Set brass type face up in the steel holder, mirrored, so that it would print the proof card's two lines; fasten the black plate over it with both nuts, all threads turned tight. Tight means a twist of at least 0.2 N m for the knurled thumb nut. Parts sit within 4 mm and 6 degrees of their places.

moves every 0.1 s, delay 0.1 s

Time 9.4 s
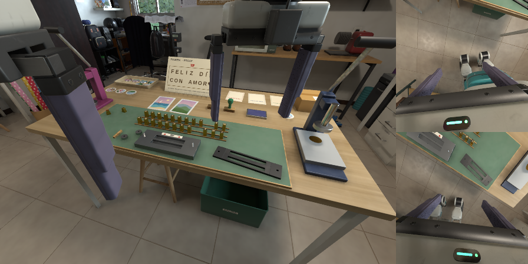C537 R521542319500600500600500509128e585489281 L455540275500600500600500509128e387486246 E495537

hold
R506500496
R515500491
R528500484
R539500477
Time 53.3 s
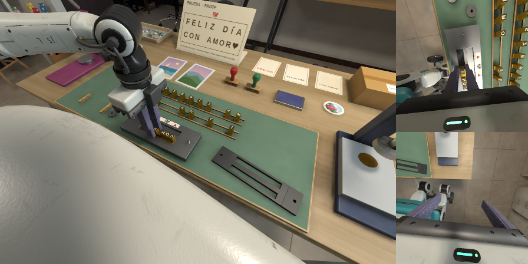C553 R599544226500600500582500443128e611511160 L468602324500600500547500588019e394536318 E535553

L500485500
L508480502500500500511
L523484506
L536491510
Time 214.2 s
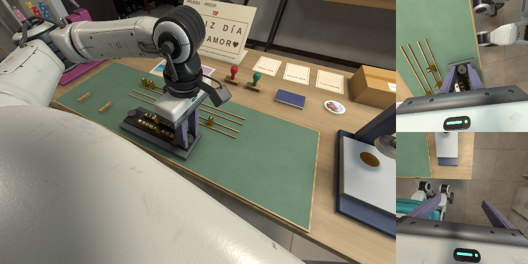C553 R596536227500600500582500443128e609503161 L492592315500600500444500417034e421540337 E535553

hold
hold
L500500500500504500500
L500500500500523500500
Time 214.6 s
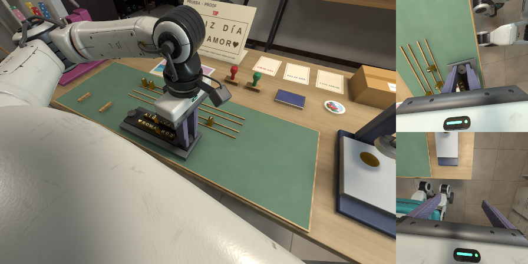C553 R596536227500600500582500443128e609503161 L491592315500600500444500417026e421540337 E535553

L500500500500544500500e498498500
L500500500500553500500
L500500500500554500500
L500500500500555500500
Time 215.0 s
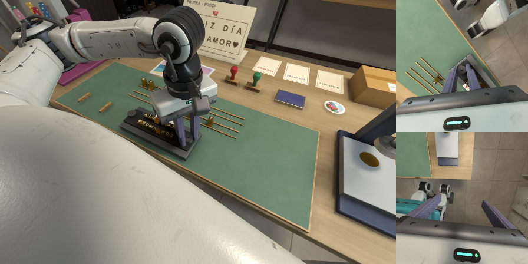C553 R599543226500600500582500443128e611510161 L494600315500600500409500458026e423547336 E535553

L500500500500555500500
L500500500500555500500
L500500500500555500500e499498500
L500500500500555500500
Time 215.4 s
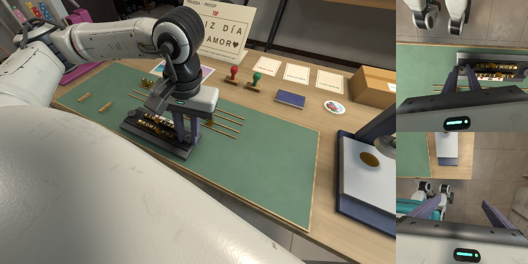C553 R599543226500600500582500443128e611510161 L494600315500600500408500539026e423548336 E535553

L500500500500555500500
L500500500500555500500
L500500500500554500500
L500500500500554500500
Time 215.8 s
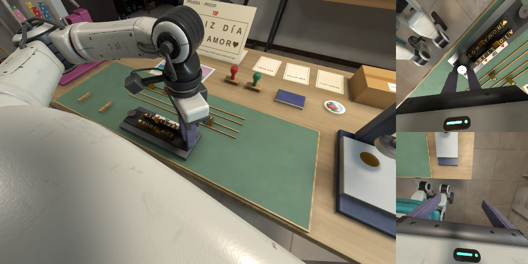C553 R596536227500600500582500443128e609503161 L491592315500600500476500597026e421541336 E535553

L500500500500555500500e499498500
L500500500500555500500
L500500500500555500500
L500500500500555500500
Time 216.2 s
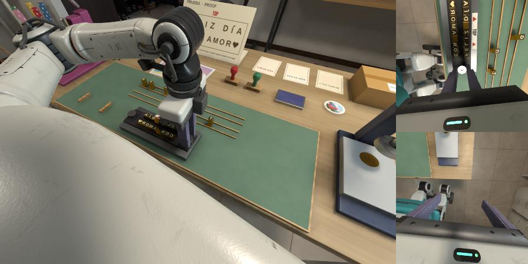C553 R599543226500600500582500443128e611510161 L494600315500600500546500589026e423548336 E535553

L500500500500555500500
L500500500500555500500
L500500500500555500500e500498500
L500500500500554500500
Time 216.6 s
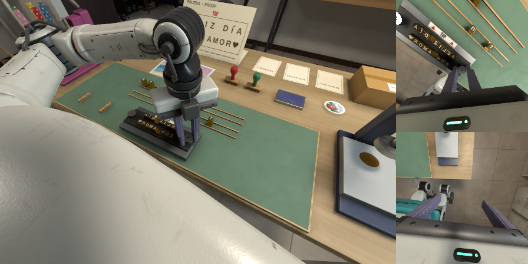C553 R599543226500600500582500443128e611510161 L494600315500600500599500515026e424549336 E535553

L500500500500554500500
L500500500500555500500
L500500500500555500500
L500500500500555500500
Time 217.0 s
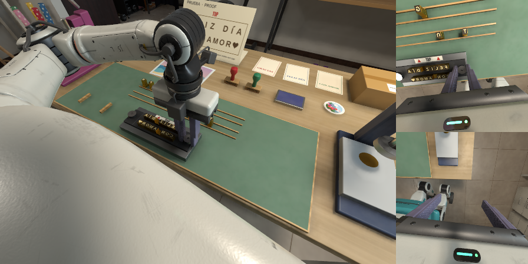C553 R599544226500600500582500443128e611511161 L494600315500600500578500438026e424550336 E535553

L500500500500555500500
L500500500500555500500e500499500
L500500500500551500500
L500500500500532500500
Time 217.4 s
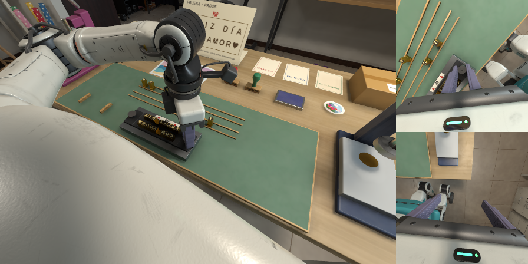C553 R599543226500600500582500443128e611511161 L494600315500600500507500400026e424550336 E535553

hold
hold
hold
L500500500500500500510
L500500500500500500508
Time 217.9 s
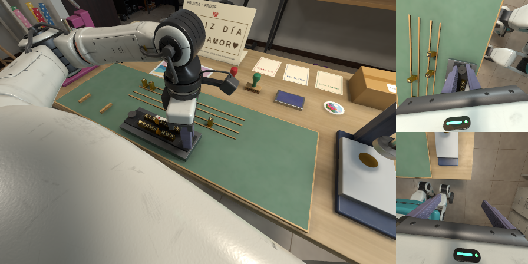C553 R599544226500600500582500443128e611511160 L494601315500600500489500401026e424550336 E535553

hold
hold
L500500500500488500500
L500500500500466500500
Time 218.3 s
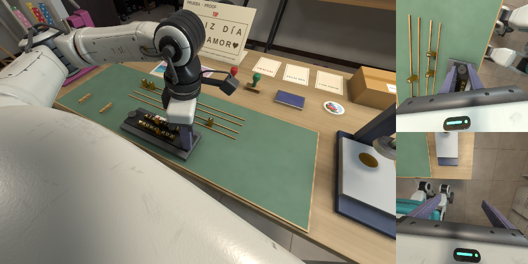C553 R599544226500600500582500443128e611511160 L494601315500600500489500401034e424550336 E535553

L500500500500450500500
L500500500500446500500e500498500
L500500500500445500500
L500500500500445500500
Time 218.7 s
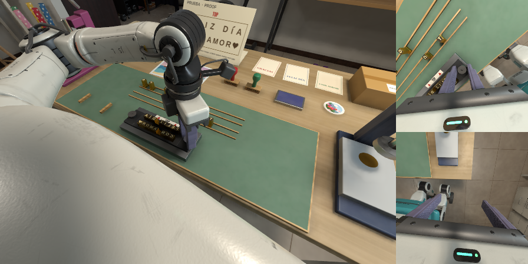C553 R599544226500600500582500443128e611511160 L494601315500600500551500414034e424550336 E535553

L500500500500445500500
L500500500500445500500
L500500500500446500500e499496500
L500500500500446500500
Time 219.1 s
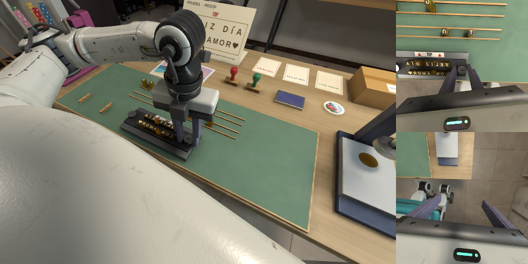C553 R599544226500600500582500443128e611511160 L494601315500600500599500490034e424549336 E535553

L500500500500445500500
L500500500500445499500
L500500500500445499500
L500500500500445500500
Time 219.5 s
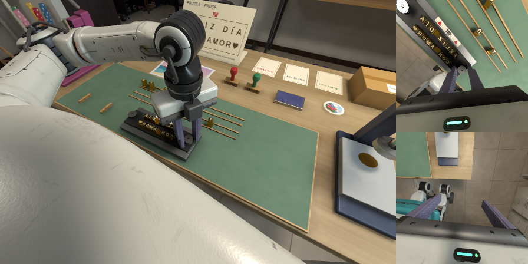C553 R599544226500600500582500443128e611511160 L494601315500600500581500558034e423549336 E535553

L500500500500446500500
L500500500500446500500e501496500
L500500500500445500500
L500499500500445500500
